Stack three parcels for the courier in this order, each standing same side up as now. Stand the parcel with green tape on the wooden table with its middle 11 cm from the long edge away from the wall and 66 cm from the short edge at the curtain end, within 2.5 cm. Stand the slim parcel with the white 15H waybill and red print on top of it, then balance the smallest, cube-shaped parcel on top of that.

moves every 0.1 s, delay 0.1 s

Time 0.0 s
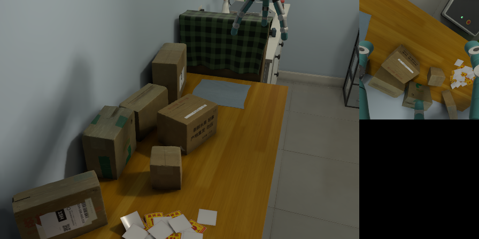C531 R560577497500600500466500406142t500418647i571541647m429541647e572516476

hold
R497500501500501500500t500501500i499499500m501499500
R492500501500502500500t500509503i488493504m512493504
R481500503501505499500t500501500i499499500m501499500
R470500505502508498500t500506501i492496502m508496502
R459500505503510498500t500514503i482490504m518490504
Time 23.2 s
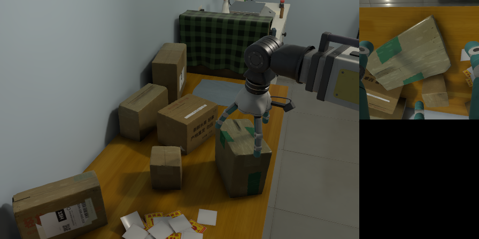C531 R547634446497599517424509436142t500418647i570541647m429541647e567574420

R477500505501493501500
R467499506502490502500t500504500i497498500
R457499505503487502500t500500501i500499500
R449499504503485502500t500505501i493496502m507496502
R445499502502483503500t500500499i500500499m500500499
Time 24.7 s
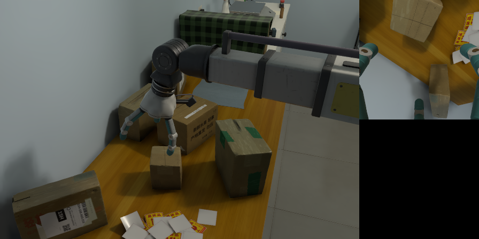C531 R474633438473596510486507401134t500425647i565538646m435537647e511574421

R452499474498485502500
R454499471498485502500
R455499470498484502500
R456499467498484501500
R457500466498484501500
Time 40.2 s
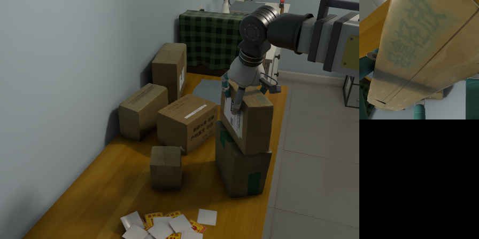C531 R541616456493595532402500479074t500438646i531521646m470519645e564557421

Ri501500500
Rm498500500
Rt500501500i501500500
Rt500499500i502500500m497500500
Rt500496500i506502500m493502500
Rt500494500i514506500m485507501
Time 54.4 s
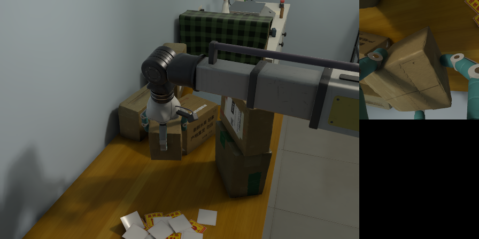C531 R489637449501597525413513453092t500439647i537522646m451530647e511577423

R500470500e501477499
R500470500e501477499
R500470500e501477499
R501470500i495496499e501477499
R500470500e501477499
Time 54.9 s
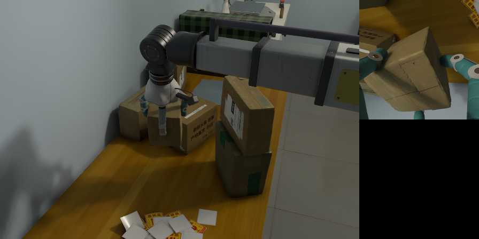C531 R489623449501597526413513453092t500439647i536523646m450529647e511565423

R500470500e501477499
R500470500e500477499
R500470500e501477499
R500471500e501477500
R500470500e501477499
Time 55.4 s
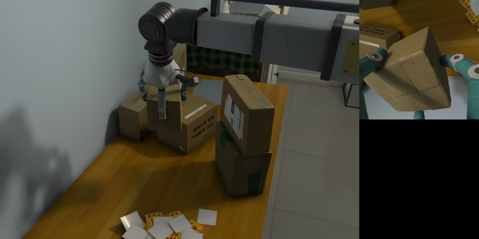C531 R489610450501597525413513453092t500439647i537523646m450529647e511552423

R501471500e501477500
R500471500e501477499
R500470500e500477499
R500470500i496496499m514484498e500477499
R500471499e501477499
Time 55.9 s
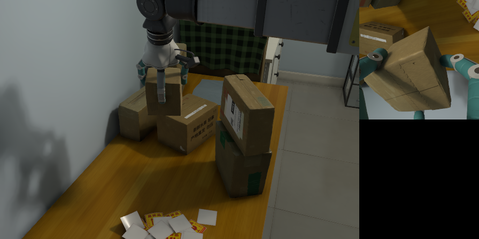C531 R489599450501597526413513453092t500439647i537523646m450529647e511540423

R500471500e501477500
R500472500e501477500
R500474500e501477501
R500478500e501478502
R500483500e501483501
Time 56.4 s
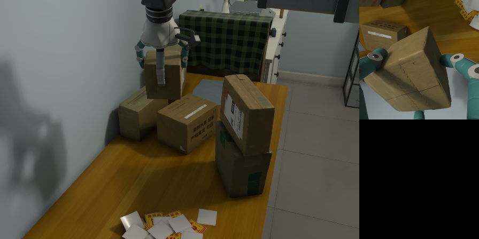C531 R489587449500597524413512453092t500439647i537522646m451529646e511527424

R500489500e501490500
R500494500e501495500
Re501499500
R501500500
Ri497496500
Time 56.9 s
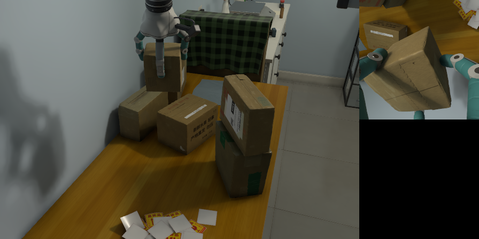C531 R489584450500597524413512453092t500439647i537522646m451529646e511524424

hold
hold
R505500501500499500500
R512500503
R523500506500497500500
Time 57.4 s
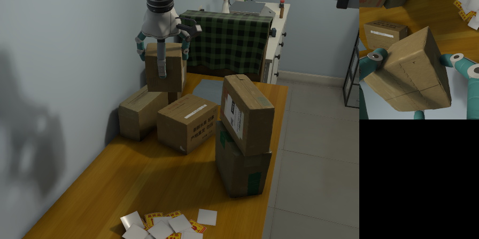C531 R492584450500597524413512452092t500439647i537522647m451529646e513524424

R534500508500496500500
R545500509500495500500
R553500509501494500500
R557500508501493500500
R558500505500493500500
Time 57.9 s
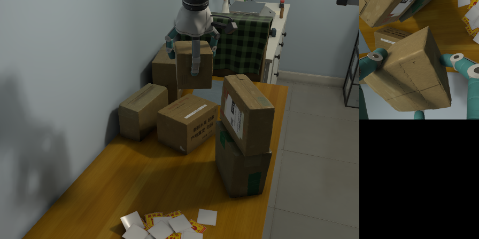C531 R518584455497597524419512443092t500439647i537522647m451529646e536524426

R557499503500494500500
R556499501500494500500
R550500500500494500500
R542500498501495499500
R529500498501497499500
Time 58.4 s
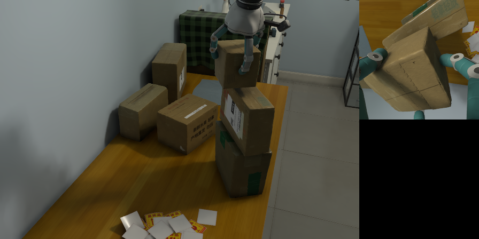C531 R541584455495597524425512435092t500439647i537522647m451529646e563524424

R518500498500498499500
R508500500500499500500
hold
hold
hold
hold
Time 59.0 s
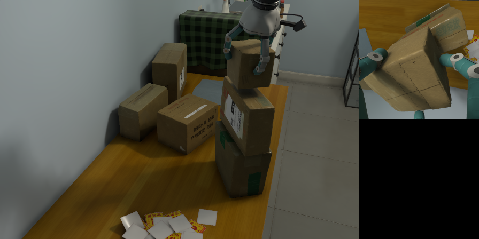C531 R546584454495597524426512434092t500439647i537522647m451529646e567524423

hold
R500501499
hold
R500502500
R500503500
R500504500
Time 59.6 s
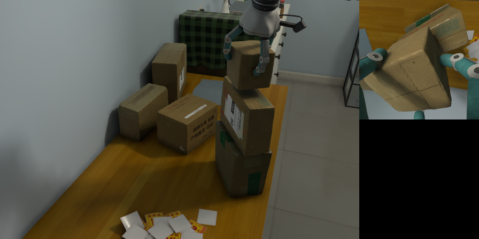C531 R546585454495597524426512434092t500439647i537522647m451529646e567525423

R500504500
R500504500
R500504500
R500504500
R500505500
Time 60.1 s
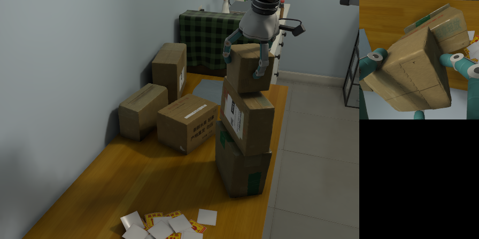C531 R546587454495597524426512434092t500439647i537522647m451529646e567527423

R500505500
R500505500
R500505500
R500506500
R500505500
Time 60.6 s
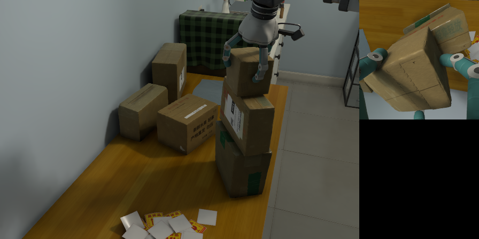C531 R546590454495597524426512434092t500439647i537522647m451529646e567530423

R500505500
R500498500e500499500
Re500497501
hold
hold
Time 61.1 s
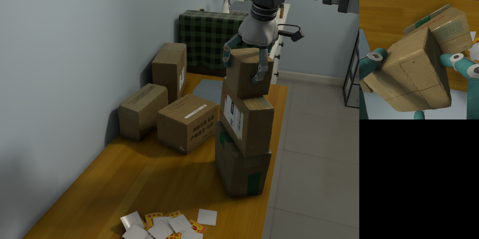C531 R546590454495597524426512434092t500439647i537522647m451529646e567530423

hold
R500501500t499509500i498498499m509491500
Rt500501500i500499500m501498500
Rt500499500i501500500m499500500
hold
Rt500499500i501501500m499500500
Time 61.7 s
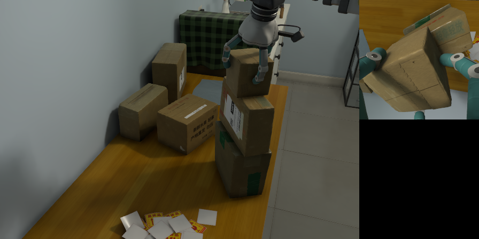C531 R546590454495597524426512434096t500436646i538522647m449531646e567531423

hold
Rt500496500i504502500m497501500
Rt500494500i509505500m493502500
Rt500493500i515508500m490504500
Rt500494500i517510500m492504500
Rt500498500m496502500
Rt500501500m500501500
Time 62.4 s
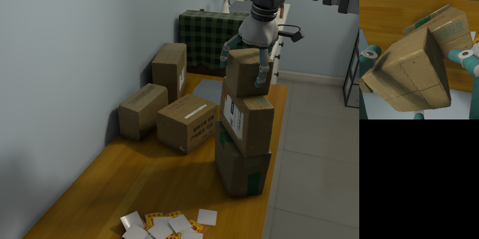C531 R546590454495597524426512434121t500428647i555532647m439535646e567531423

Rt500503500m502499500
hold
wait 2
R500498500
R500493500e500493500
R500485500e500485500
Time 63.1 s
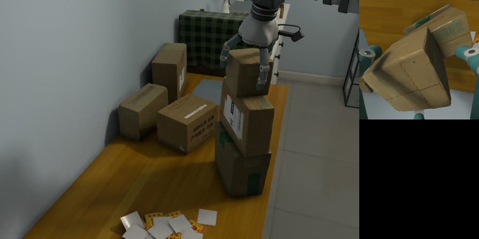C531 R546588454495597524426512434121t500431647i559534647m440534646e567530423

R500477500e500480499
R500472500e501477498
R500470500e501476498
R500470500e501477498
R500471500e500477499
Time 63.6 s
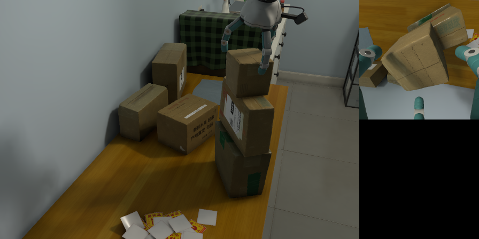C531 R546577454494597525426513434121t500431647i559534647m440534646e567518423

R500475500e499477501
R500482500e499482503
hold
hold
hold
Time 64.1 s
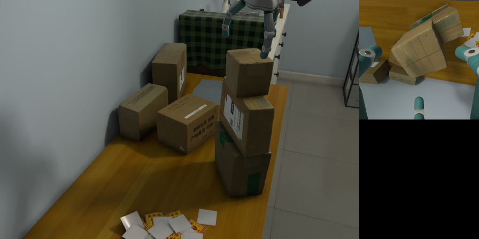C531 R546570454495597524426512434121t500431647i559534647m440534646e567510423

hold
hold
R503500503500501500500t500497500i504502500m497502500
R507500507500502500500t500494500i507504500m494503500
R515500513500504500500t500491500i509505500m492505500
R522500519500507500500t500490500i508505500m491505500
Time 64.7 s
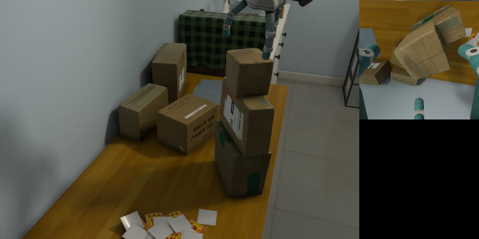C531 R549570457495597524424512436135t500425647i566538647m435538646e569510425

R530500524500509500500i505503500
R536500527500510500500
R539500527500510500500
R539500525500511499500
R535500521501510499500
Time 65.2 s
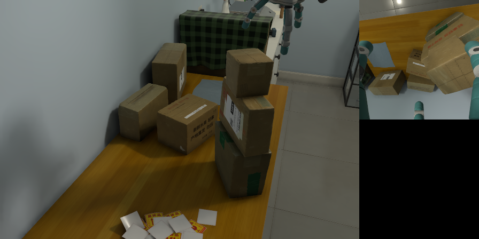C531 R567570470499597524414512450142t500418646i571541647m428541646e582510436

R530500517501508500500
R522500511500505500500
R513500507500503499500
R505500503
hold
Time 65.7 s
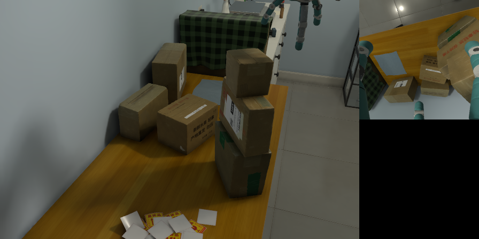C531 R577570476502597524410512458142t500418646i571541647m429541646e588510440

R501500500
hold
hold
hold
hold
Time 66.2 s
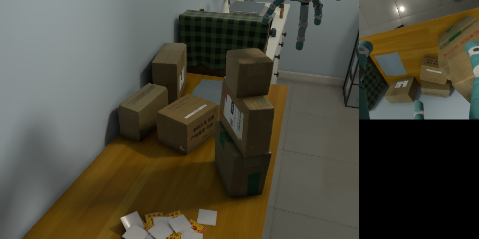C531 R577570476502597524410512458142t500418646i571541647m429541646e588510440

hold
hold
hold
hold
hold
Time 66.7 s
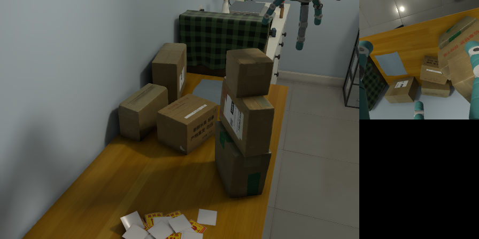C531 R577570476502597524410512458142t500418646i571541647m429541646e588510440

done
